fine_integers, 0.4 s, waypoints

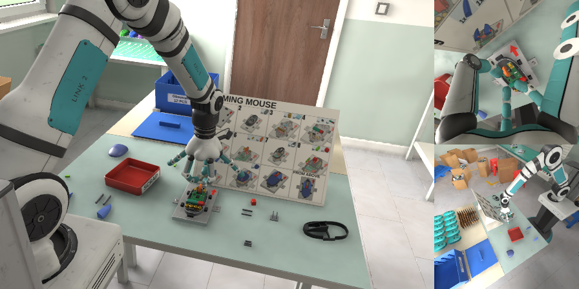R 549 -161 72, -1 0 -100, -100 -3 1, 30, tips 0 -23 133, 112 -37 129, 14 18 133, -14 19 133, -111 -36 131. Base. Camera -242 -345 659, 85 16 -50, 22 -97 7
54902,-16055,7154,22489,-21873,-98,2995,0,-2303,13292,11236,-3655,12934,1365,1838,13265,-1357,1856,13271,-11080,-3589,13114,0,0,0

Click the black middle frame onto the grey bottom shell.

53625,-22682,8073,26699,-16326,184,3662,0,-2598,13293,11184,-3592,13002,1563,2134,13266,-1553,2155,13270,-11376,-3655,12803,-1,13,3
